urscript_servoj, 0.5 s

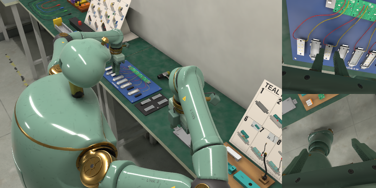R joints 130 54 -78 123 -108 139 -156, 346 -224 329, 0 0 -100, 0 -100 0, 110. L joints 88 82 -91 76 123 -99 33, 408 604 33, -11 -2 -99, 16 -99 0, 24. Torso joints 265. Base. Camera -13 -796 1041, 29 72 -63, 91 -40 -4
servoj([2.2722, 0.9504, -1.3643, 2.1553, -1.8791, 2.4307, -2.7313]) # right
rq_move(0) # right
servoj([1.5350, 1.4370, -1.5899, 1.3259, 2.1411, -1.7327, 0.5785]) # left
rq_move(200) # left
set_torso([0.265])
set_base([0.000, 0.000, 0.0000])

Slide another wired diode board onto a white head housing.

servoj([1.5216, 1.4291, -1.5919, 1.3076, 2.1363, -1.7126, 0.5581]) # left
set_base([0.000, 0.000, -0.0002])
